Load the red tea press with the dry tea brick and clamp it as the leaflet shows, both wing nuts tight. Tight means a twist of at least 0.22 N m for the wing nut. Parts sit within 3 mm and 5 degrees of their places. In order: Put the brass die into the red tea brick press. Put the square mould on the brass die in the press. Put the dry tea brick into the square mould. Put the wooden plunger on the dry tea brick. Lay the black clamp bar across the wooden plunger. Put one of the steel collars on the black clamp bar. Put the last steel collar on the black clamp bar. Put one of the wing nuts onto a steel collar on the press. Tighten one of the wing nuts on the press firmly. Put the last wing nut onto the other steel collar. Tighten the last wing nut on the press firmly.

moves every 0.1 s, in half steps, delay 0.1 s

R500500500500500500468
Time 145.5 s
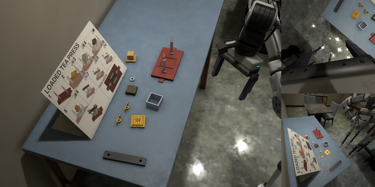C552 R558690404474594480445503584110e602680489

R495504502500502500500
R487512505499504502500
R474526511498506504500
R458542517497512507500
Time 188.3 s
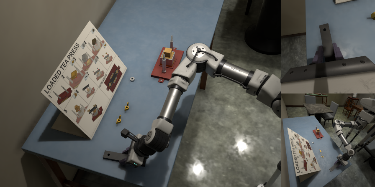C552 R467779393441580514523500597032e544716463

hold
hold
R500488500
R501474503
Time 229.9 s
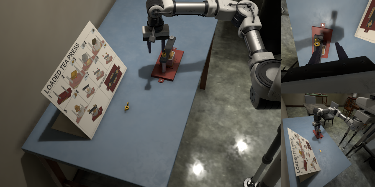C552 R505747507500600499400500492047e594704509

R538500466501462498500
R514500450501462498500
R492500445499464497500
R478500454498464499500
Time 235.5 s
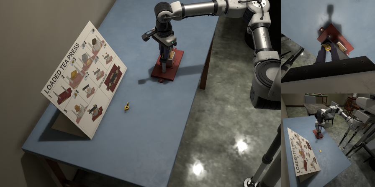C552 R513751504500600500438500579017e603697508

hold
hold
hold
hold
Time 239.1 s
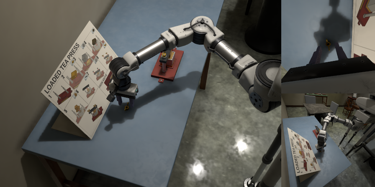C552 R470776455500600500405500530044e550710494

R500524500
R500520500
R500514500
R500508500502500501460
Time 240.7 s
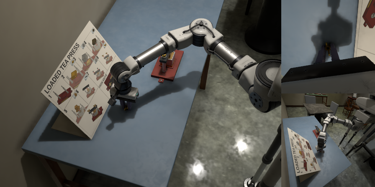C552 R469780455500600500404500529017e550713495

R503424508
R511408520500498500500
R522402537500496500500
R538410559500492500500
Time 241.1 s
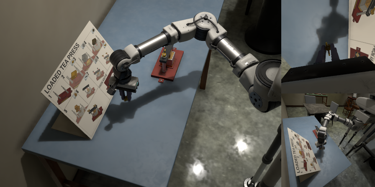C552 R472761458499600500404499528017e554703496

R552424580501488498500
R563446595501484498500
R568462604500484500500
R572474608498484499500
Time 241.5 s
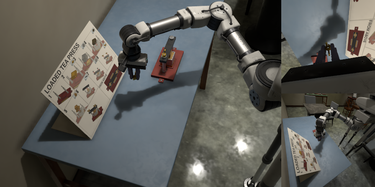C552 R483749474499600501402499519017e566698501

R572476608499484497500
R571476607501484498500
R571474607500484500500
R571474607500484500500
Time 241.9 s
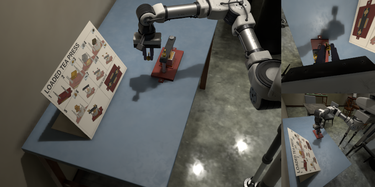C552 R498744497500600500400500508017e584698506

R571476607500484500500
R571476607501484498500
R570478604500484500500
R563486593500486500500
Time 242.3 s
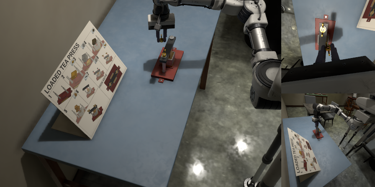C552 R515738522499600500400499494017e602698508

R552498578500488500500
R536518554503490499500
R521534533
R511534515
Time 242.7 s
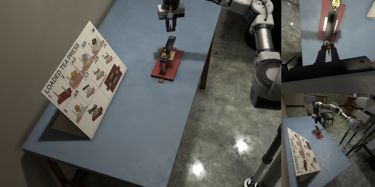C552 R523741534500600500401500488017e608701508

R504526506500500500500
R500516500
R498508499
hold
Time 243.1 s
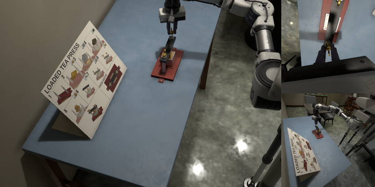C552 R524744535500600501401500488017e608703509

R500502500
hold
hold
hold
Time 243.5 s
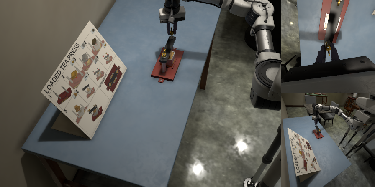C552 R524745535500600501401500488017e608703509

hold
hold
R500506500500498500500
R502510501500496500500
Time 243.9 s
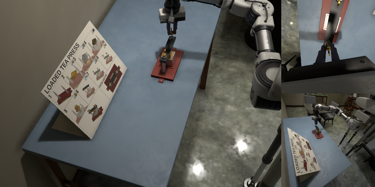C552 R523745535500600501401500487017e608703509

R502514501
R500512500
R501510498
R500510500
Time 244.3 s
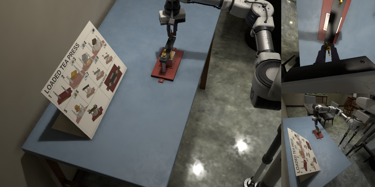C552 R524748535500600500401500486017e609704509

R500508500
R500508500
hold
hold
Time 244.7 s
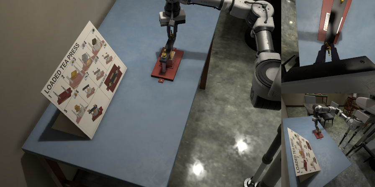C552 R524749535500600501401500486017e609705509

R500502500500524500500
R500502500500554500500
R500502500500584500500
R500502500500602500500
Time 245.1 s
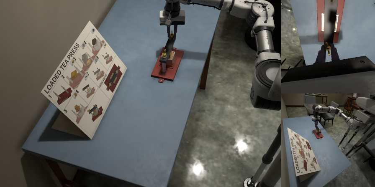C552 R524749535500600500402500520017e609704509

R500502500503610499500
R500502500503614499500
R500502500503614499500
R500500500501614498500
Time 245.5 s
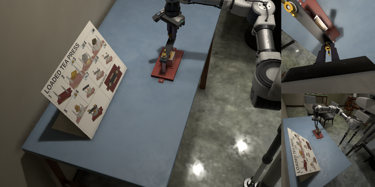C552 R524749535500600501447500585017e609700508

R500500500501614498500
R500500500503610499500
R500500500503594499500
R500500500503572499531
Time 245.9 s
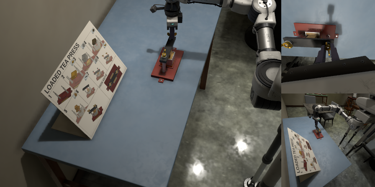C552 R524749535501600500520500598017e609697507

R500500500500540500500
R499500502500514500500
hold
hold
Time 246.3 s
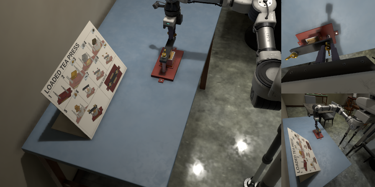C552 R524749535501600500538500593033e609696507

hold
hold
hold
R501498498
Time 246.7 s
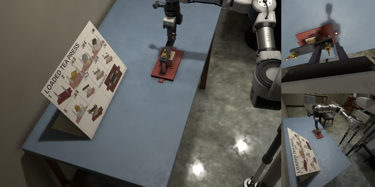C552 R524749535501600500537500593048e609696507

R501488498
R499480502
R491484516499500502500
R486494529
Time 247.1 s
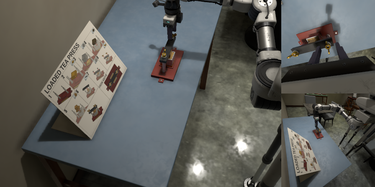C552 R524746535500600500537500593048e609695507

R489502532
R495502528
R496500524500492500500
R495500522500482500500
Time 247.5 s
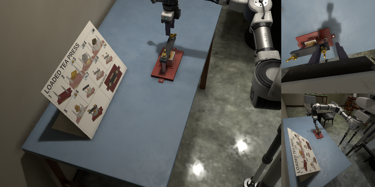C552 R522746542500600499535501594048e604696507

R504500528502472501500
R518500531502466501500
R531500519502464501500
R537500500500464500500
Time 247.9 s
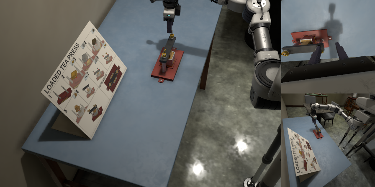C552 R524746546499600500513500599048e605698508

R531500482500462500500
R517500468500462500500
R495500459500462500500
R479500457499462497500
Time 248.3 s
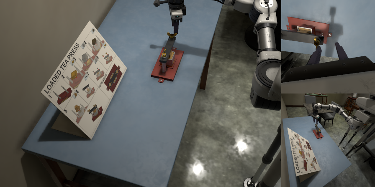C552 R528746541499600500487499599047e611698507

R456500469498462499500
R445502486498462499500
R445502503500462500500
R456502517499462502500
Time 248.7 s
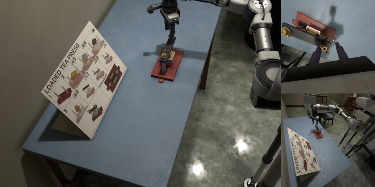C552 R518746538501600500460500592048e602699508

R474500531499464502500
R495500539499464502500
R518500531500464500500
R534500516502464501500
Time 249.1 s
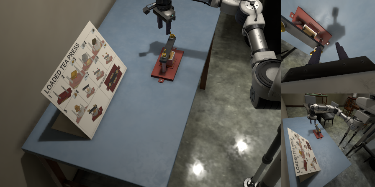C552 R516746543500600499437501578048e598701508

R539500499502462501500
R533502483500462500500
R519500465500462500500
R510500454498464499500
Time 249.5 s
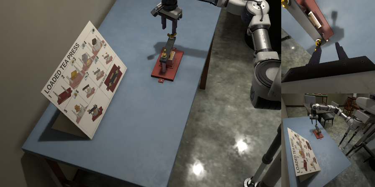C552 R522747542500600500421500561048e604701509

R483500452498462499500
R461500458498462499500
R451500471498462499500
R457500489500464500500
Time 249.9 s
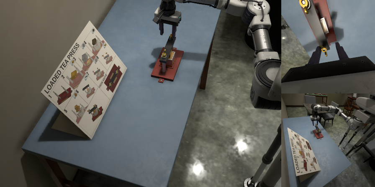C552 R517747533501600500406501534049e602701509

R466500510499464502500
R476502527499464502500
R501502535499464502500
R524500531500464500500
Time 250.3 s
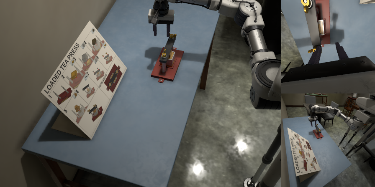C552 R512747536500600500401500511048e597702509

R537500520500462500500
R538500503500462500500
R539502484500464500500
R539502468501464498500
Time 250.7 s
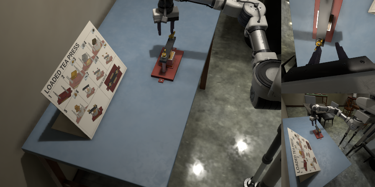C552 R517747537499600500401499484046e601703509

R520500452500462500500
R495498444499462497500
R478500454499464497500
R469500470498464499500
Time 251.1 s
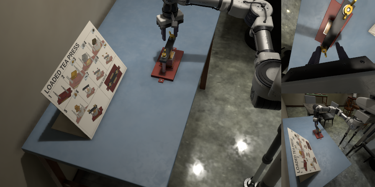C552 R520747529500600501409500458048e608704509

R465500490497462501500
R466502510498462499500
R482502529498464499500
R502502538500464500500
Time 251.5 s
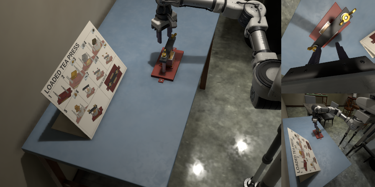C552 R514747529500600500426500433048e600705509

R522502535499462502500
R536500523500462500500
R548500509500464500500
R552500489500464500500
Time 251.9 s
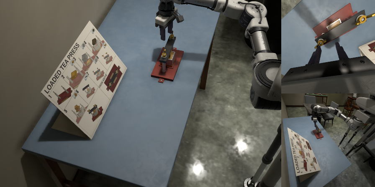C552 R520747533500600500446500416048e605706509

R541500474500470500500
R522500472500478500500
R504500495500488500500
R492500520
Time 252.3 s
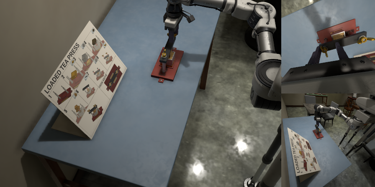C552 R526747529500600500461500408048e611707509

R490502530
R492502525
R496500516
hold
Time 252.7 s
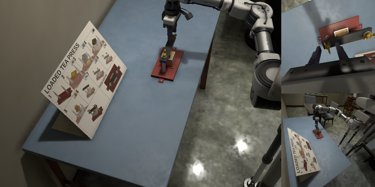C552 R524747535500600500461500408048e608707509

hold
hold
hold
hold
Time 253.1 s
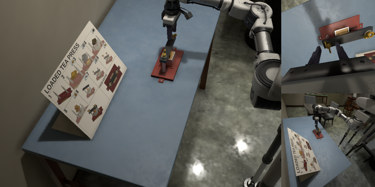C552 R524747535500600500461500408048e608707509

hold
R500504500500500500488
R500510500
R500512500
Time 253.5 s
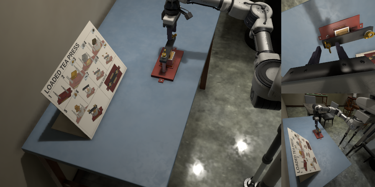C552 R524748535500600500461500408048e608707509

R500512500
R500508500
R500506500500500500464
hold
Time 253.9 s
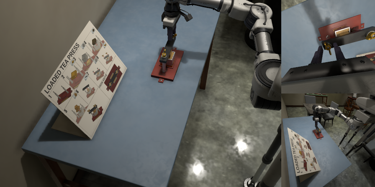C552 R524750535500600500461500408022e609708510

hold
hold
R500502500500504500500
R500502500500522500500
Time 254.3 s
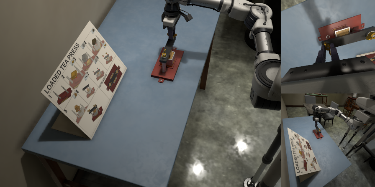C552 R524750535500600500460500408017e609708510

R500502500500548500500
R500502500500576500500
R500502500501594498500e503498499
R500502500501602498500
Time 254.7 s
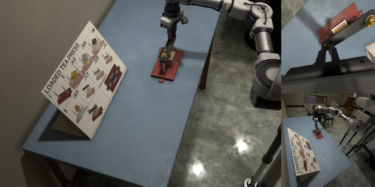C552 R524750535500600500422500438017e609707509

R500502500501606498500
R500502500503606499500
R500502500503602499500
R500502500501586498500
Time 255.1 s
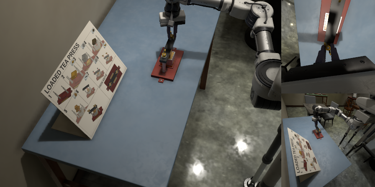C552 R524750535500600500400500508017e609705509

R500502500501570498500
R500502500501564498500
R500502500500564500500
R500502500500560500500
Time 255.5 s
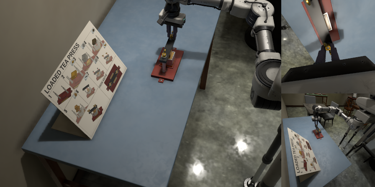C552 R524750535500600500412500548017e609704509

R500502500500556500500
R500500500501546498500
R500500500501534498500
R500500500501520498500
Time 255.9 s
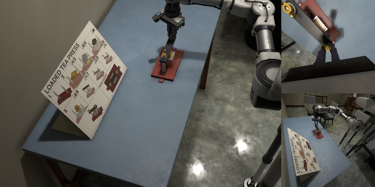C552 R524750535500600500434500575017e609703508

R500500500500508500519
hold
hold
hold
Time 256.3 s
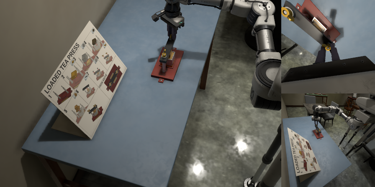C552 R524750535500600500438500579025e609702508

hold
hold
hold
hold
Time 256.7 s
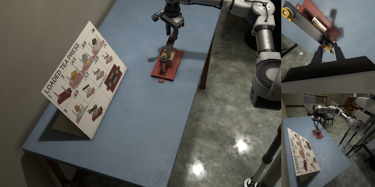C552 R524750535500600500439500579036e609702508

R499490502
R500478500
R501458498500502500500
R502442496499506502524
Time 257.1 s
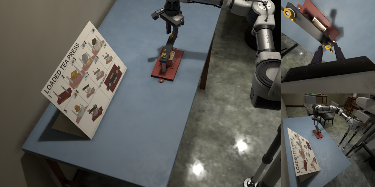C552 R524747535500600500439500579036e609701508

R506444490494516510500
R509456482489528517500
R514464476486538523500
R514468471487542527500
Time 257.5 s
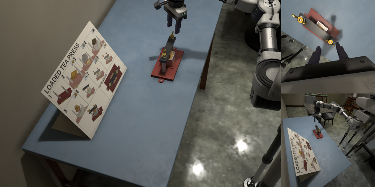C552 R525736532491599495451500587056e613698507

R514470471489540528500
R513474475489536526500
R509480482493528521500
R507486488496520516500
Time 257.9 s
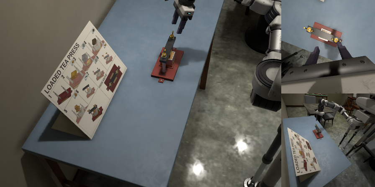C552 R528730526471595493477500597060e626700504

R503490493498514510500
R502494496498508506500
R501498498498504504500
R501498498
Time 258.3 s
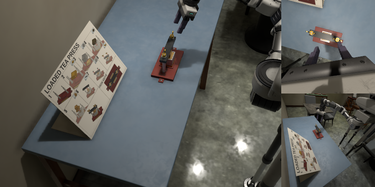C552 R529729525464593495486500599060e632701503

R501498498499502502500
hold
hold
hold
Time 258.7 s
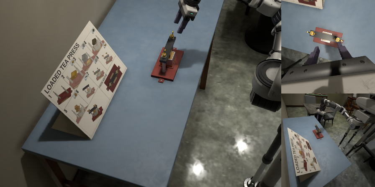C552 R529728525463593495487500599060e633701502

hold
hold
hold
hold
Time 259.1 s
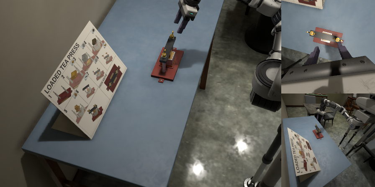C552 R529728525463593495487500599060e633701502

hold
hold
hold
hold
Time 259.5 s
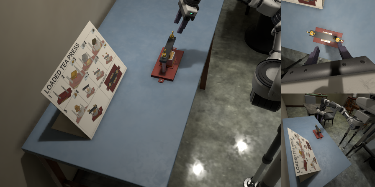C552 R529728525463593495487500599060e633701502

hold
hold
hold
hold
